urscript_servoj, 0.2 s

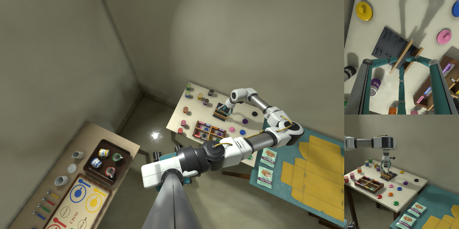R joints 61 93 -88 91 -88 63 38, 347 -573 72, -1 1 -100, -76 65 1, 30, tips 0 -21 200, 18 10 199, -18 11 200. Torso joints 442. Base. Camera 32 -27 1142, 35 -8 -93, -25 -97 -1
servoj([1.0616, 1.6317, -1.5299, 1.5887, -1.5445, 1.1032, 0.6630])
rq_move(212)
set_thumb([0.000, -0.021, 0.200])
set_index([0.018, 0.010, 0.199])
set_middle([-0.018, 0.011, 0.200])
set_torso([0.442])
set_base([0.000, 0.000, 0.0000])

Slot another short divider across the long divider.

servoj([1.0589, 1.6240, -1.5301, 1.5727, -1.5443, 1.0972, 0.6924])
rq_move(211)
set_thumb([0.000, -0.022, 0.199])
set_index([0.019, 0.010, 0.199])
set_middle([-0.019, 0.011, 0.200])
set_base([0.000, 0.000, 0.0003])
